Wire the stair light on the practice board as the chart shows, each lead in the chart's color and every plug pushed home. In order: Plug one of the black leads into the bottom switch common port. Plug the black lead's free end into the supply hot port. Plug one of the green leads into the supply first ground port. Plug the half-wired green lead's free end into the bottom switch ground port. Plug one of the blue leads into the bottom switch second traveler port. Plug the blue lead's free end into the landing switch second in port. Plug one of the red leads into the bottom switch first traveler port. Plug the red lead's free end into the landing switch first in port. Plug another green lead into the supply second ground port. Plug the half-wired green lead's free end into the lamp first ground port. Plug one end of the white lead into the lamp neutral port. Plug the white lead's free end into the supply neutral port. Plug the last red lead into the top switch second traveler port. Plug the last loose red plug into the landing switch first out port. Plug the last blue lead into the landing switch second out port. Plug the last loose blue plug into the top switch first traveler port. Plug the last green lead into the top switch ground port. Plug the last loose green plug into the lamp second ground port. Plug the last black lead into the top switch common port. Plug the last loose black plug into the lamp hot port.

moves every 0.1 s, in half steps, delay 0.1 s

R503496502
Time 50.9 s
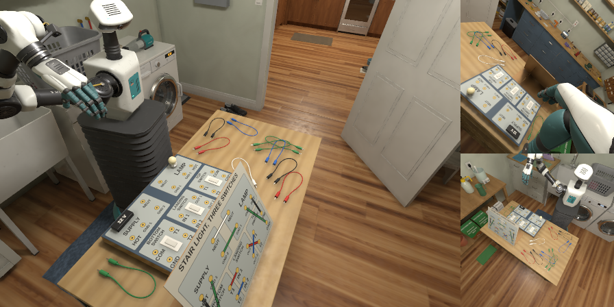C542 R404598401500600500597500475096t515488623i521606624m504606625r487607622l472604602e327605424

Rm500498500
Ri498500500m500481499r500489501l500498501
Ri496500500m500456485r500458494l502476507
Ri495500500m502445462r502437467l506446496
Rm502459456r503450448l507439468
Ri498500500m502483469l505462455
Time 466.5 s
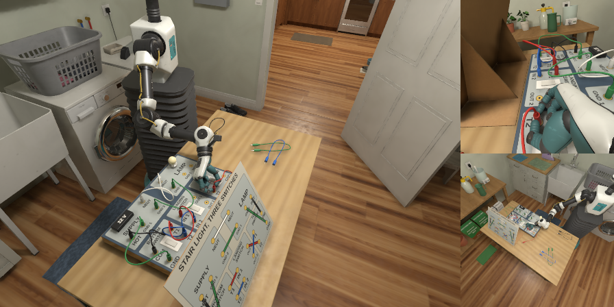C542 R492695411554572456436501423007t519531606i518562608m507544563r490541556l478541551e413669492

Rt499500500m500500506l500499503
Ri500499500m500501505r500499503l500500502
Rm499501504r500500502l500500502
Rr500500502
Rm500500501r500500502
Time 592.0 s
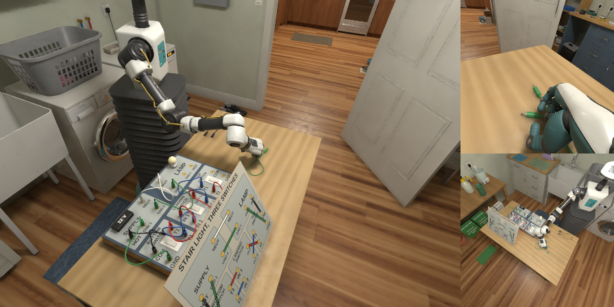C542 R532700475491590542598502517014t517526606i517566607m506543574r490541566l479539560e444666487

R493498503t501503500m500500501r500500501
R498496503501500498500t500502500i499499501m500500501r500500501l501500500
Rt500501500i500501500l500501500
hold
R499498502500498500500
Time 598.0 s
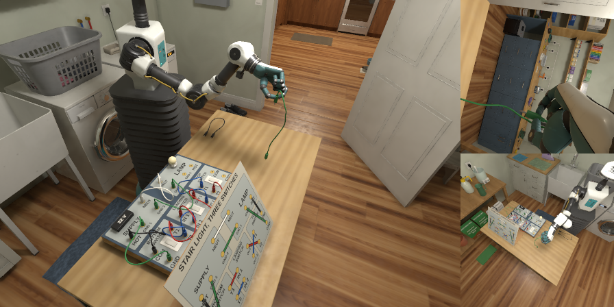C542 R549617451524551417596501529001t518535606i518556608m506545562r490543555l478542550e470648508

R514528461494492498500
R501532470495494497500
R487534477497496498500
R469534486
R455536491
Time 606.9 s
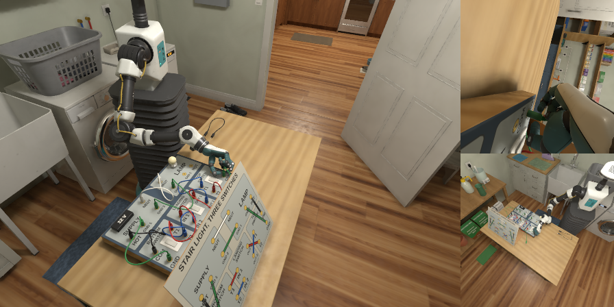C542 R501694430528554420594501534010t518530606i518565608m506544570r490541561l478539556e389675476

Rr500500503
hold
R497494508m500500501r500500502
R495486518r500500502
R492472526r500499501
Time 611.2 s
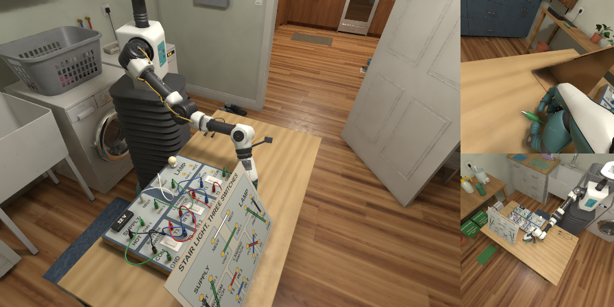C542 R531700418515599501510500400010t518529606i517565608m506543574r490540566l479539559e455657490

R487536487501500491500
R491528492500500493500
R494522498
R496518502
hold
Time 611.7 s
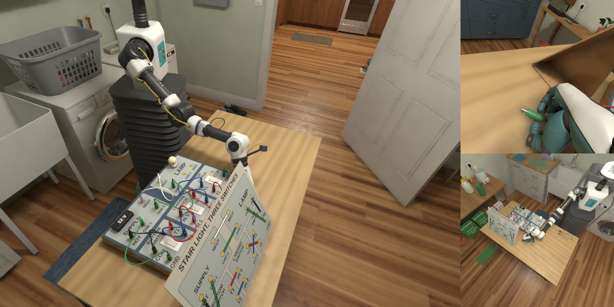C542 R529709415520598502510500400010t518529606i517565608m506543574r490540566l479539559e452659489

R498500503
hold
hold
Rt500505500i501495500
hold
Ri501495500
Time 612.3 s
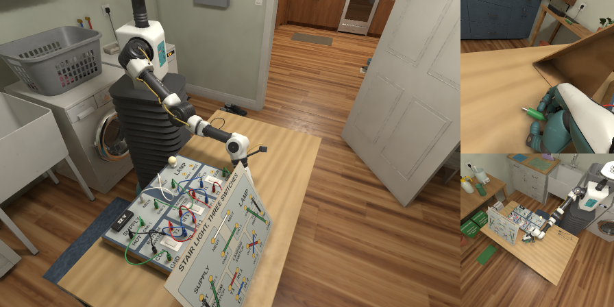C542 R529710415520598502510500400009t518530606i518564608m506543574r490540566l479539559e453659489

Ri500495500
hold
Rt500500499i500498498
Rt501508496i502492495m500500497r500500498l500501498
Rt501515492i503486491r500500497l501500497
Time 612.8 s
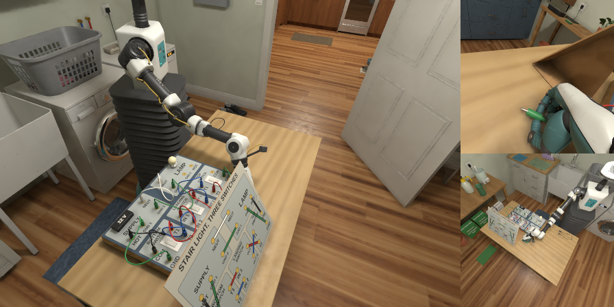C542 R529710415520598502510500400002t518533606i518558608m506543574r490540566l479539559e453659489

Rt502517491i504484490m500500497l501500497
Rt502515493i503485492m500500497r500500497l501500497
Rt501511496i502489495m500500497r500500497
Rt501512495i502488494m500500497l500500498
Rt502514493i503486492m500500497r499500497l500500498
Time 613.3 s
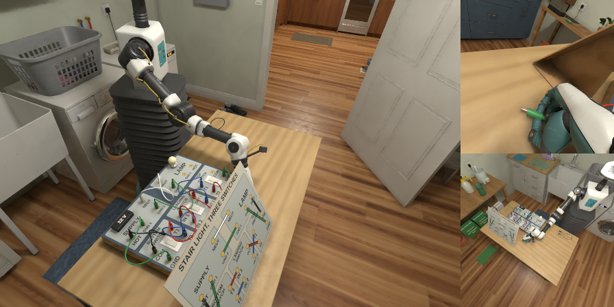C542 R529710415520598502510500400000t518536605i519556606m507544569r491540562l480539555e453659489

R498496503t502517490i503483489m500500497l500500498
R498490503m500500497r500501497l500501498
R498476503t502516492i503484491m500500497
R499456502t502511495i502488494r500501498l500501498
R499438502t501507498i501492497m500501498r500501498
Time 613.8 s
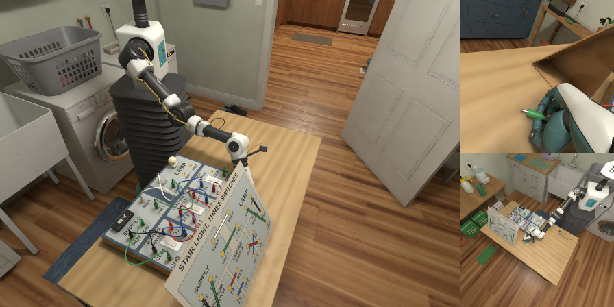C542 R529708415520598502510500400000t517536605i519556607m507544564r490541558l479540552e452660489

R498424503t502508497i501491496l500501499
R498418503m500501499r499501499
R498416503r499502499l500501500
R499414502
R496416502
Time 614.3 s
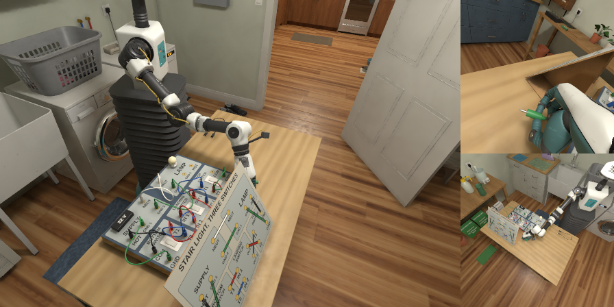C542 R529690415520598502510500400000t517535606i519557608m507545562r490542556l478541551e452658487

R498416503
R499418504
R499430516495496504500
R496450534486488510500
R485472550474480516500t501509495i501490494
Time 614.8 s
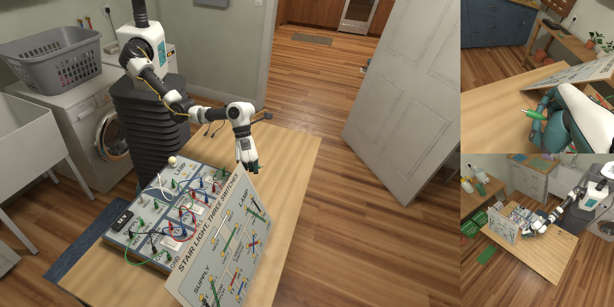C542 R529670416519598501511499401001t517535606i519557608m507545562r490543555l478542551e455651485

R465490561465476522500
R438496562462476527500
R415490551461478532500t502511495i503488494
R398486539463482533500t502513493i503487492
R390484534466484535500t502515492i503485491
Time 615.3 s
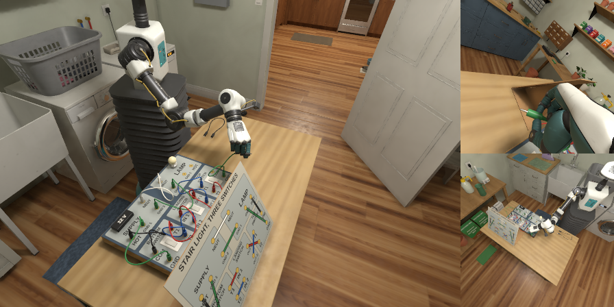C542 R516666429501596472533474409000t517535605i518556608m507545562r490543555l478542551e446669492

R386482531471486536500t503517491i504484490
R385482530472488537500t503518490i504483488
R386486529475488541500
R387490527477486545500
R396500521479486549500i504483489
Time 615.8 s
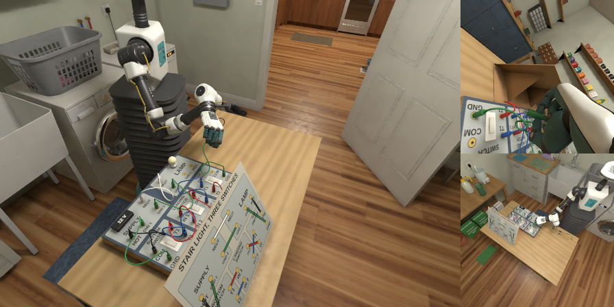C542 R485661435478581445555464425000t517536605i519556607m507545562r490543555l478542551e423681490

R404514512483488554500
R421532499489490555500
R436552483494494554500t502516492i503484490
R453568473499496548500t502514493i503486492
R470576472502500536500t502510496i502490495
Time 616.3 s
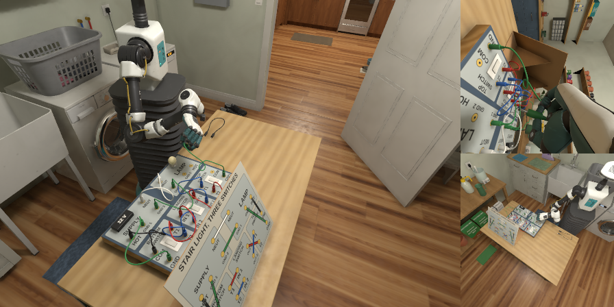C542 R461667435452556432575485436000t517536605i519556607m507545562r490543555l478542551e399682484

R485568483503502521500t502508497i501492495
R496550495
R499526502i501491495
R501508503
hold
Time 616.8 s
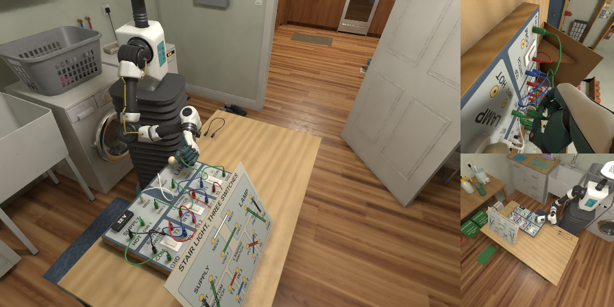C542 R456683431443547433576500435000t517535606i519556608m507545562r490543555l478542551e392683486

hold
hold
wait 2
R503498502
hold
hold
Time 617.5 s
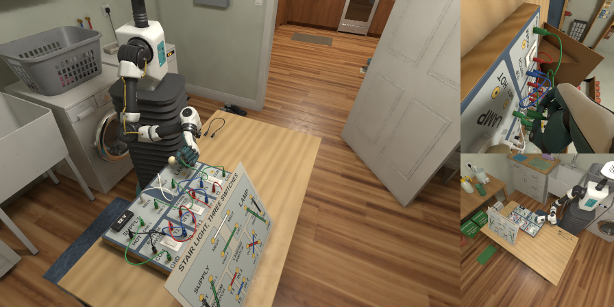C542 R457683431443547433576500435000t517535606i519556608m507545562r490543555l478542551e392683486

hold
R497514501495500494500
R496532499489500488500
R496532499492500490500t502509496
R497520501496500495500
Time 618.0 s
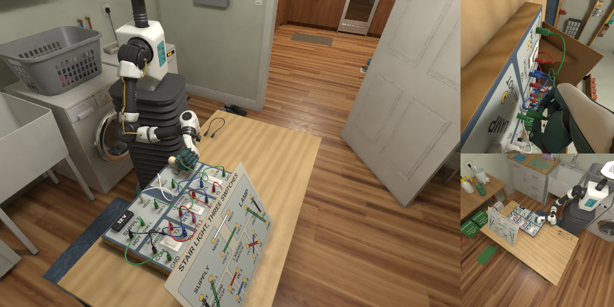C542 R456688430446547430576493436000t517535606i519556608m507545562r490543555l478542551e389684488

R501508503
hold
hold
hold
hold
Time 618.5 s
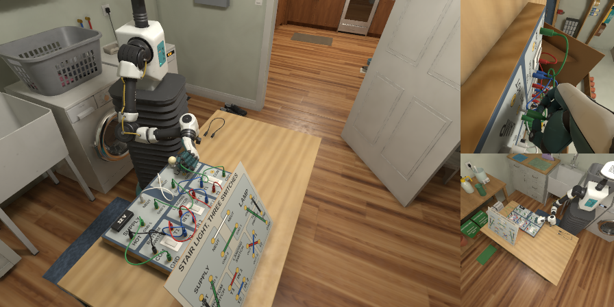C542 R456690430446547430576491436000t517535606i519556608m507545562r490543555l478542551e388685489

R498498499
Rt501508497i501492496
R497502501t501507497
R499504502i501493496
R501504503
hold
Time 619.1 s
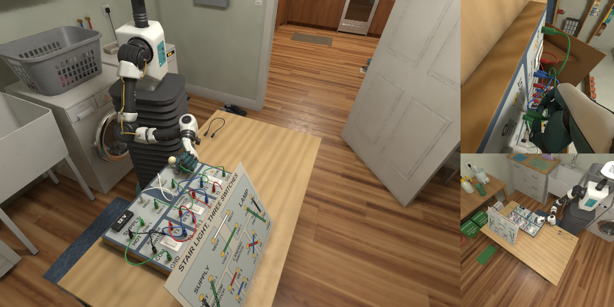C542 R456691430446547430576491436001t517535606i518556608m507545562r490543555l478542551e387685489

Rt501506497
R501498503
hold
hold
hold
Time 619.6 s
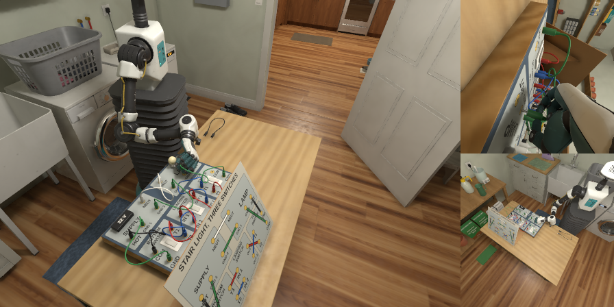C542 R456691430446547430576491436001t517535606i519556608m507545562r490543555l478542551e387685489

R502498504504500498500
R504498505508500496500
R505500506509500494500
R505502506507500493500
Rt502507497
Rt502509496i502491495
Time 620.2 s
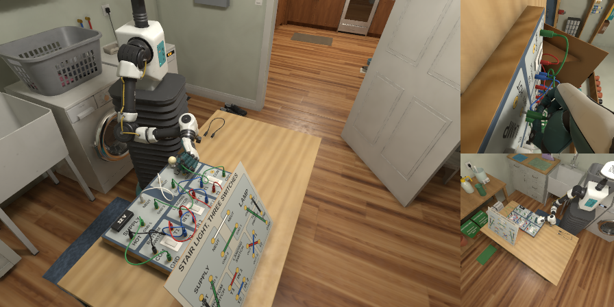C542 R457692431448553433576492435001t516535606i519556608m507545562r490543555l478542551e387684488

Rt502510496i502490495
Rt502511495i502489494
Rt503514492i503486491m500500501
R502504504t504519489i504481488
R501510506i504481487
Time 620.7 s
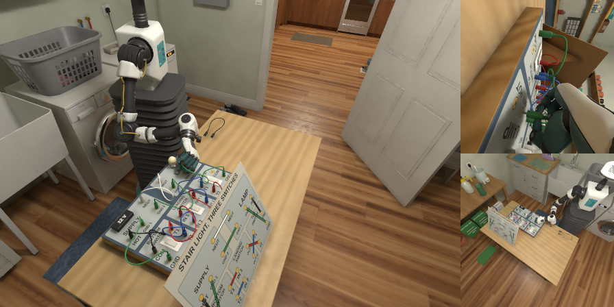C542 R457692431449554433576491435000t516536605i519556608m507545562r490543555l478542551e387684488

R501514506t504519489
R499514504
R498516503
R498520503
R498522503
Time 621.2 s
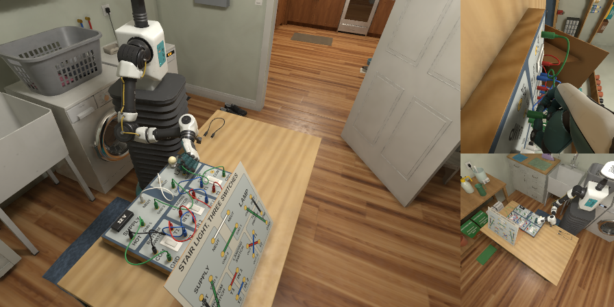C542 R457693431449554433576490435000t515537604i519556608m507545563r490543555l478542551e387685489

R498524503503500502500
hold
R499516504
hold
hold
R499506504
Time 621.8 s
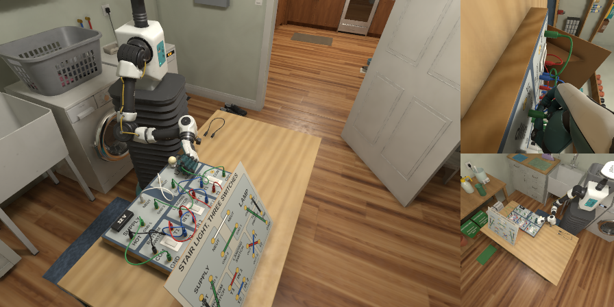C542 R456695431449554433575491435000t515538604i519556608m507545562r490543555l478542551e386685489

R499498504
R499494504
R501492506
hold
hold
Rt504517491i504480486
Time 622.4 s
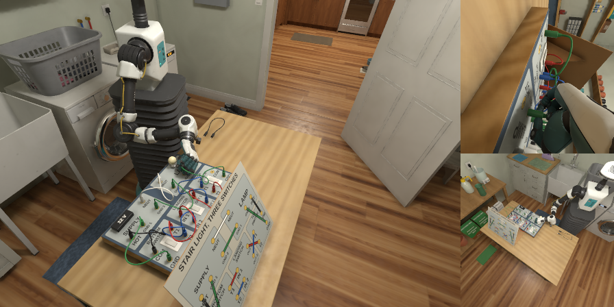C542 R456695431448554434576492435000t516538604i519556608m507545563r490543555l478542551e386685489

Rt503511494i503486490m500499502r500499502l500499501
Rt502500500i501498496m500500506r500498506l501498505
Rt501492502i499507499m500499510r500499506l500499506
Rt501491502i499508499m500500509r500498508l501499507
Rt500491502i499506499m499500508r500499506
Rt500496501i499504500r500499503l501499503
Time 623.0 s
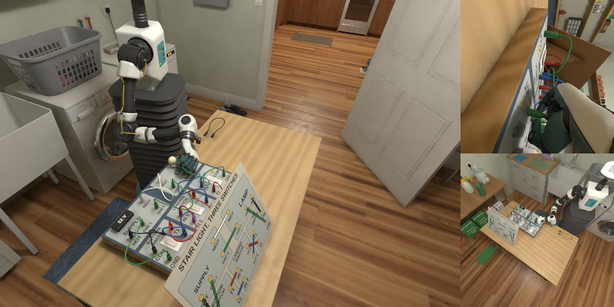C542 R456694432449554433576492435006t518532606i518563608m507543571r490541562l478540557e386685489

Rt500499500i500501500m499501505r500500501
Rt500501500i500499500
hold
hold
Ri500499500
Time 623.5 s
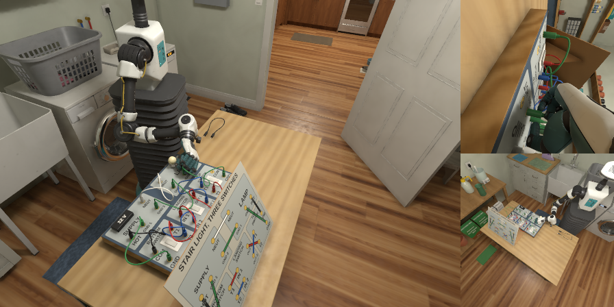C542 R456694432449554433576492435010t518529606i517566608m506543574r490540566l479539560e386685489

R501498498m500502503
R505494506
R513484513
R520468524
R523452530m500500499
R520436528
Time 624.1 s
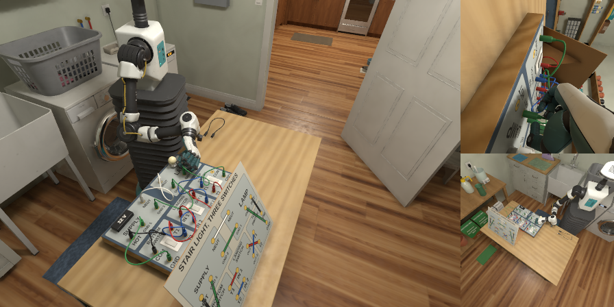C542 R459691434449554433576492435010t518529607i517565608m506544577r490540566l479539560e390687492

R515420520498500499500m500499498
R514408515498498496500
R516398516496494492500
R524398526495484487500
R532408539497476483500
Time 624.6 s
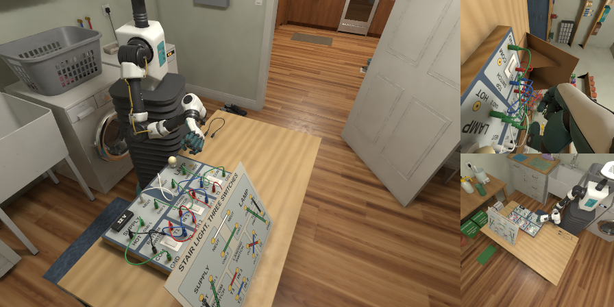C542 R463670439452555432577489437010t517529606i518565608m506543575r490540566l479539560e403687492

R542442553505468486500
R549480563510462490500
R554524566515460496500
R555558562521460502500
R550580554519462508500
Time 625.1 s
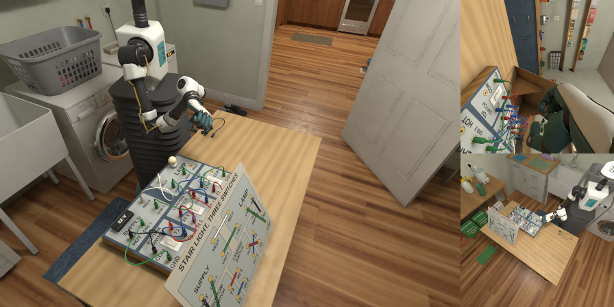C542 R476660453480563425591483461010t517529606i518565608m506543575r490540566l479539560e413691503

R544586545515466513500
R533576533511472512500
R523558523507478512500
R511530512503488507500
R504510505
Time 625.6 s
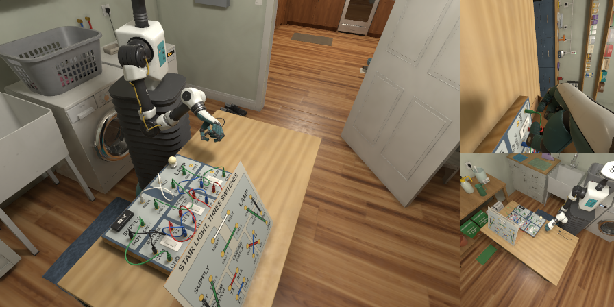C542 R487680463494571430599496487010t517529606i518565608m506543575r490540566l479539560e408695515

hold
hold
hold
B499505497
B497513492
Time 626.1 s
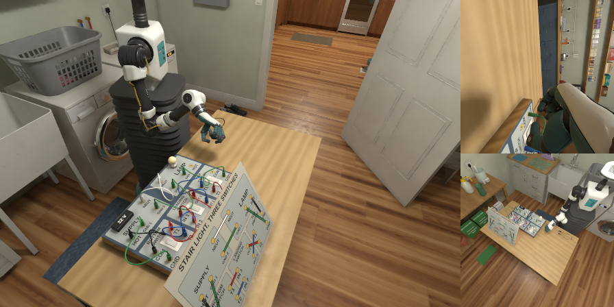C542 R487682464494571430599497489010t517529606i518565608m506543575r490540566l479539560e407695515

B495522486
B493530480
B492538475
B491544472
B490550468
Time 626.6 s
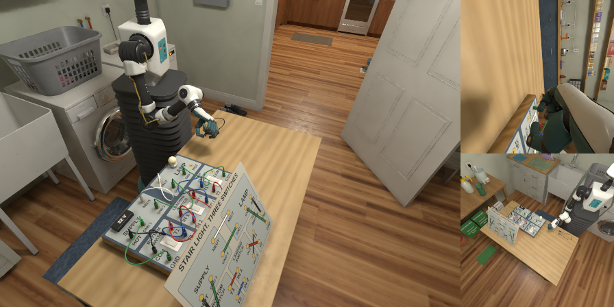C542 R479681474489571430598497482010t517529606i518565608m506543575r490540566l479539560e404695529

B489554465
B489556464
B488557463
B488556463
B489554465
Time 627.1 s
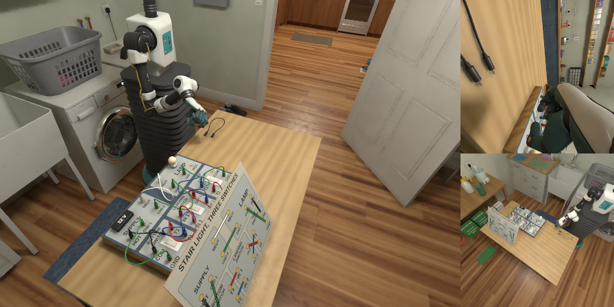C542 R464681495480571432595497469010t517529606i518565608m506543575r490540566l479539560e397695558

B490550467
B491545471
B492539475
B493532480
B495522485
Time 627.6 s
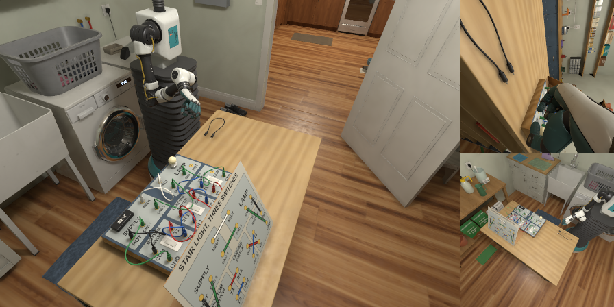C542 R455681513473571435591497458010t517529606i518565608m506543575r490540566l479539560e394695584

B497514491
hold
hold
hold
hold
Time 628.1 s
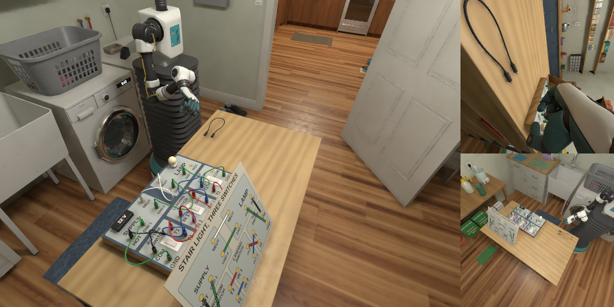C542 R453682517471571436590497456010t517529606i518565608m506543575r490540566l479539560e394695591

hold
hold
hold
hold
R503500502500498500500
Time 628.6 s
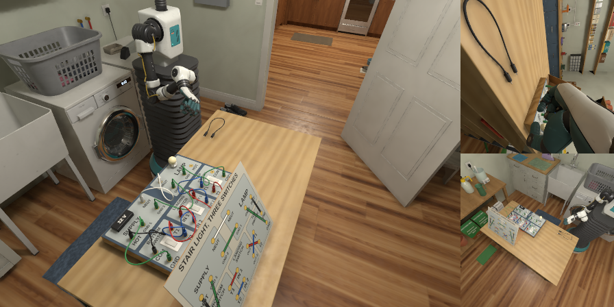C542 R453681517471571436590497456010t517529606i518565608m506543575r490540566l479539560e395695592

R518512505502488501500
R538528509506476502500
R560548515511460502500
R573564521512450501500
R565568522510456500500
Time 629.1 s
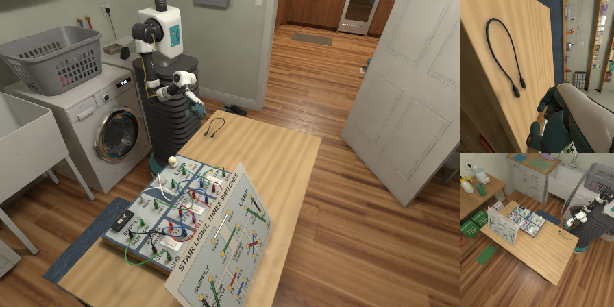C542 R464690519485574435597500477010t517529606i518565608m506543575r490540566l479539560e394695593

R545566519508468498500
R525556513506480499500
R508538506
R501518503
hold
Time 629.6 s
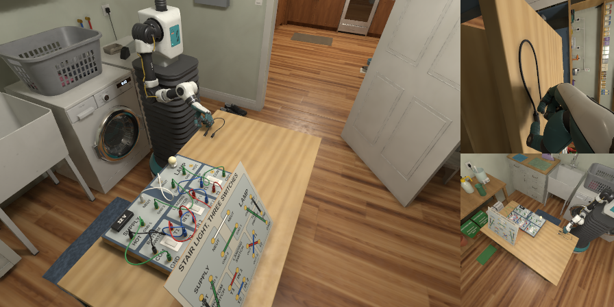C542 R472705522498577437600501498010t517529606i518565608m506543575r490540566l479539560e392695594

hold
hold
R509496480498500499500
R518496459498502499500
R518502459498502499500
R513508470
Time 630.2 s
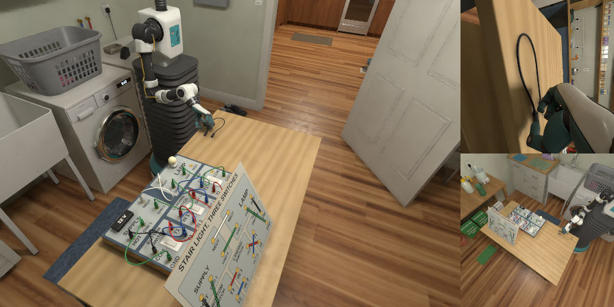C542 R474705518498577436600500497010t517529606i518565608m506543575r490540566l479539560e392694591

R507514486
R501518498
R499512504
hold
hold
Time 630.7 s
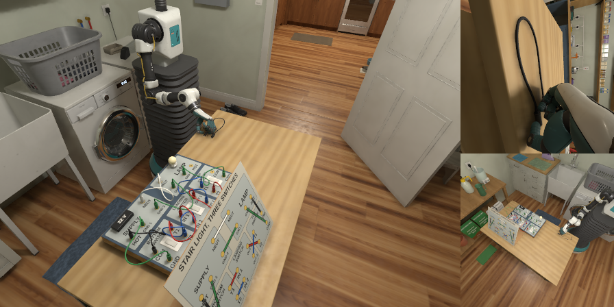C542 R476708513498577436600499497010t517529606i518565608m506543575r490540566l479539560e393694588

hold
Rt501504500i501495500
hold
hold
Rt500503500i500495500
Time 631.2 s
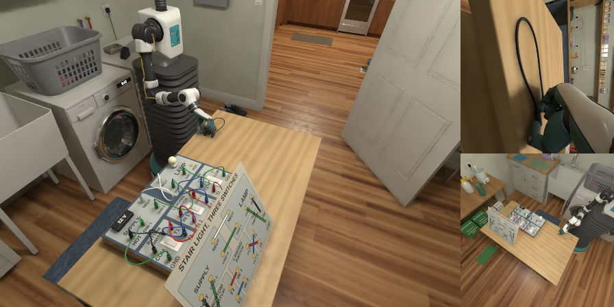C542 R476708514499577436600499497006t517532606i518562608m506543575r490540566l479539560e393694588

hold
Rt500498500i500495500
Rt501504497i501495497m500500499r500500499l500500499
Rt502512493i503489493m500500497r500500497l500500497
Rt502518490i503485490m500500497l501500497
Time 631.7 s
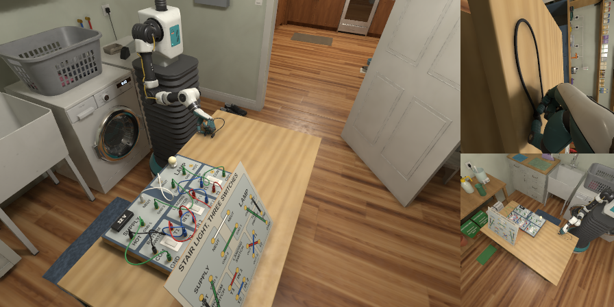C542 R476708514499577436600499497003t517533606i518558607m506543574r490540566l479539560e393694588

Rm500500497r500500497
Rt502518490i501484491m500500497r500500497l501501497
Rt503518490m500500497
Ri502483490m500500497r500500497l500500498
Rt503518489m500500497r500501497l500500498
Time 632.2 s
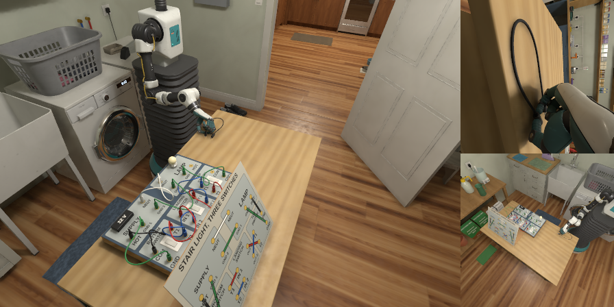C542 R476708514499577436600499497001t517535606i520558607m506543569r490540561l479540555e393694588

hold
Rm501500497r500501498l500501498
R500500500
R500494500
R500486500m500501498r500501499l500501499
R501474503t503517490i502485491
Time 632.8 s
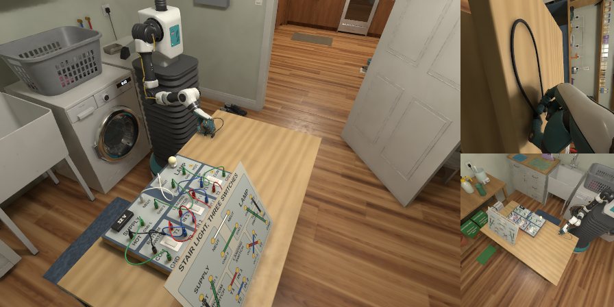C542 R476708514498577436600499497001t517534606i519558607m507543564r490541558l478541552e393694588

R501464503503500499500t503512493i502489494r500501498l500501499
R502452504507502497500t502508495i500493496m500501499l500501499
R501442503511506495500r499501499
R501432506517508492500
R501424506523510491500
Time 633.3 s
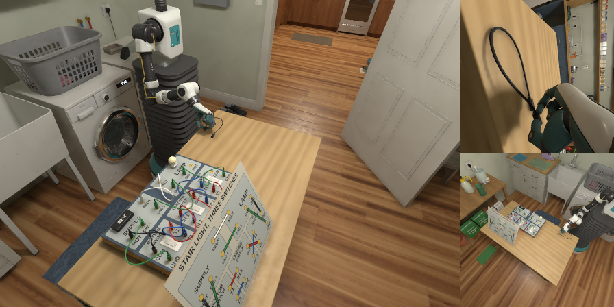C542 R476698514499580439600498495002t518534606i519558607m507545562r490542556l478542551e395692584

R502412504527512489500t501510495i502492496r500501500
R502404504531514487500
R501398506536516486500
R503396507542516485500t501511494i501490495
R503394507546518483500t501513492i501489493
